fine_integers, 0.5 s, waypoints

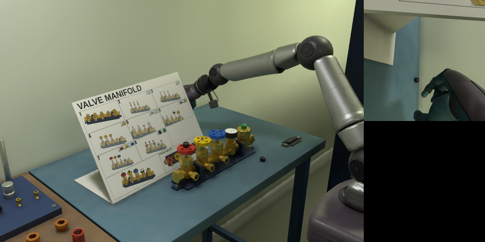R 788 -43 78, 47 -32 -82, 62 78 4, 16, tips 15 24 124, 15 68 125, 6 43 74, -10 40 66, -22 39 60. Base. Camera -217 966 632, 65 -65 -38, -71 -70 -1
78820,-4332,7829,8512,24001,-2083,1612,1495,2433,12410,1523,6786,12519,615,4303,7363,-987,4005,6598,-2162,3890,5969,0,0,0

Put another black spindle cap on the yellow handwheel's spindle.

88639,1111,4396,4043,22414,-1870,1590,1528,2515,12485,1523,6886,12519,615,4403,7463,-986,4004,6581,-2061,3890,5969,1,4,-1
